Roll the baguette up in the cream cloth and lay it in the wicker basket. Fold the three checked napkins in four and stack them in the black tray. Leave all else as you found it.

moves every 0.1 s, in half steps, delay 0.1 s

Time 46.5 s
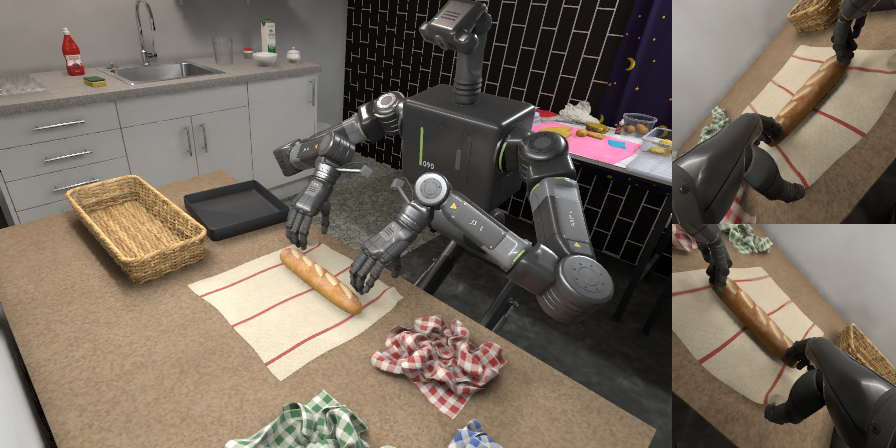C530 R491640477499600499442498419074t515502624i521591625m504591625r488592621l472592608e470622562 L526640437499600499590501544080t515501624i521406625m504405625r488405622l472405607e609616402

R502510501 L502510501
R499514502 L500512500
R497514501 L500514500
R498516499 L498516499
R498514499 L500516500
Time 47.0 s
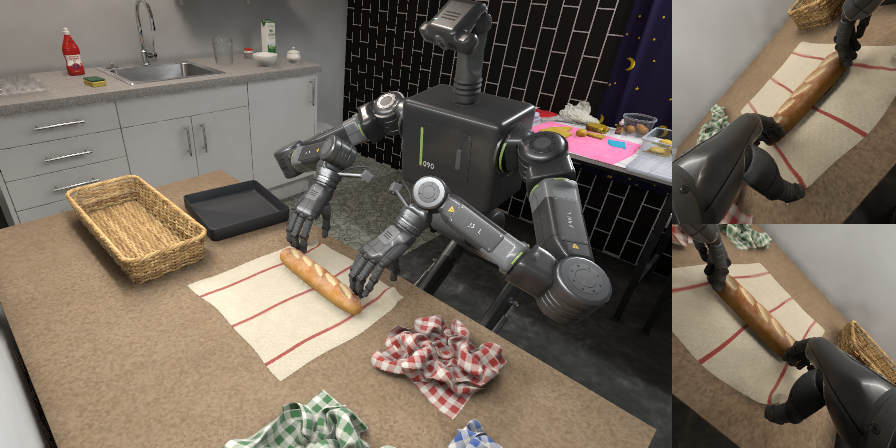C530 R491643477499600499440498420074t515502624i521591625m504591625r488592621l472592608e471623563 L526643437499600499589501545080t515501624i521406625m504405625r488405622l472405607e609618403

R499514497 L498514499
R498510499m499501500 L498510499
R500506500
L500500500
Rm500501500
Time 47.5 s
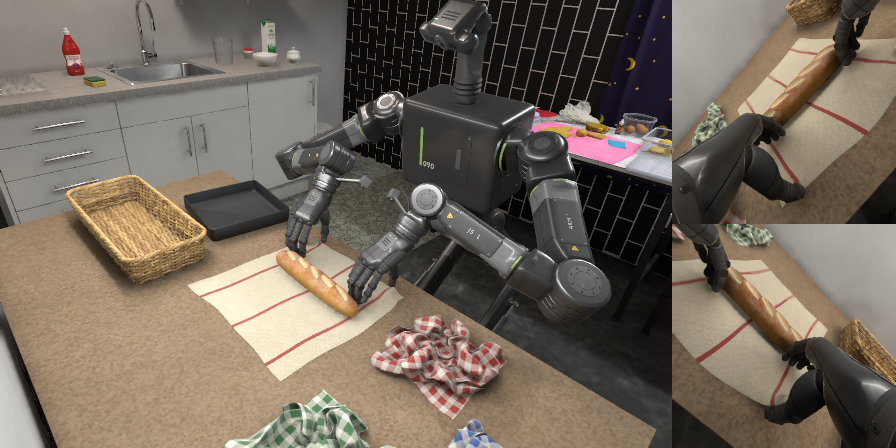C530 R490646476499600499440498420074t515502624i521591625m504591625r488592621l472592608e472625564 L525646437499600499589501545080t515501624i521406625m504406625r488405622l472405607e610619403

hold
R502498501 L502498501
R502502501 L502500501
R502504501 L502504501
R502506501 L502506501
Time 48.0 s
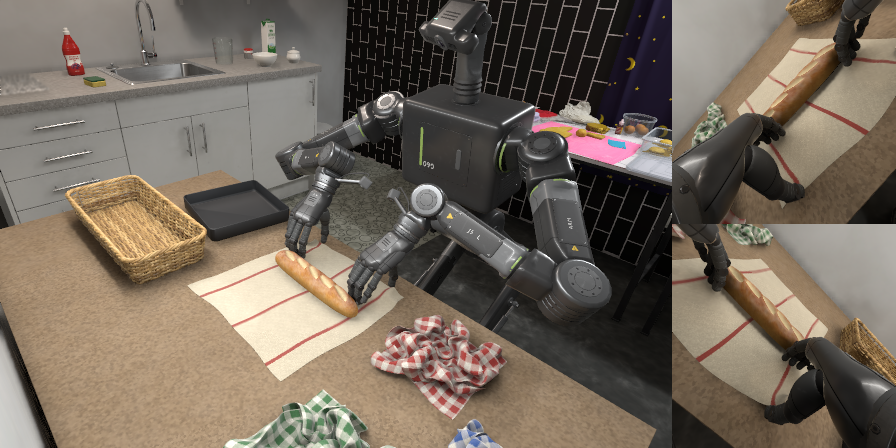C530 R490646476499600499440498420074t515502624i521591625m504592625r488592621l472592608e472625564 L525646437499600499590501545080t515501624i521406625m504406625r488405622l472405607e610619403

R500506500 L502508501
R500506500 L500508500
R500506500 L500508500
R502508501 L502508501
Lt500499501
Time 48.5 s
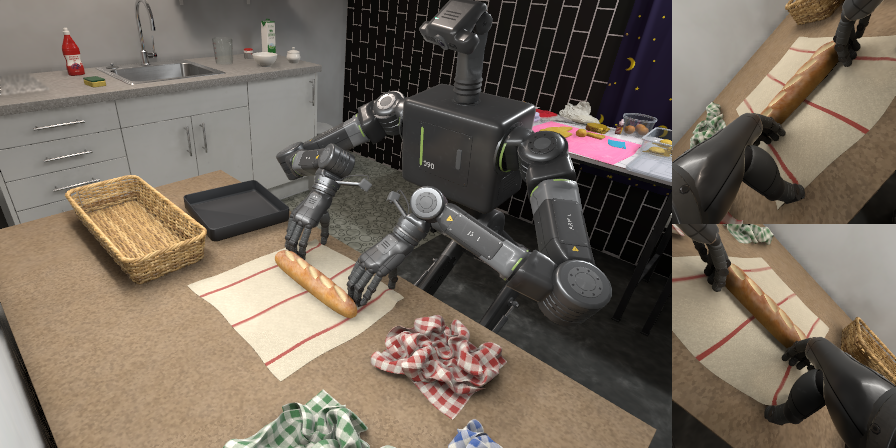C530 R490648476499600498440498420074t515502624i521591625m504591625r488592621l472592608e472625564 L525648437499600499589502545080t515502624i521406625m504406625r488405622l472405607e611620404

R502506501m501500500
Lt500499501
hold
Lt501499500
hold
Rm500501500
Rt501502500i500498500m500500501r500499500l500499500 Li500502500l500501500
R502504501t500506500i500494500m500495500r500495500l500495501 Lt500494500i500506500m500505500r500504500l501504502
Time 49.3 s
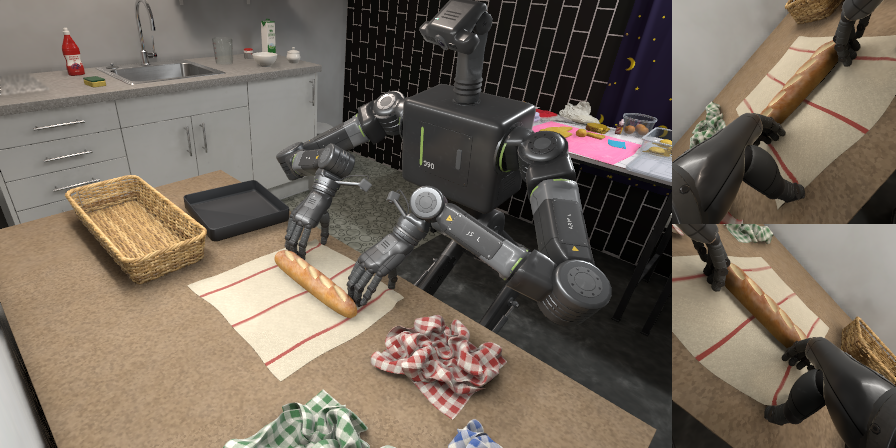C530 R490648476499600499440498420074t515502624i521591625m504591625r488592621l472592608e472625564 L525648437499600499589501545080t515501624i521406625m504406625r488405622l472405607e610620404

R500504500t500507500i500494500l500494501 L500506500i500506500l500502501
R499504497i500494500r500495500l499498500 L498506499i500506500r500504500l500506502
Rt500508500i500494500m500495500r500495500l499501499 L498506499t500498500i500506500m500505500r500504500l500508501
R499506497i500494500m500495500r500495500l499503498 L498506499i500506500m500505500r500504500
R499506497i500495500m500495500r500495500l499503498 L498506499i500506500m500505500r500505500l500505500
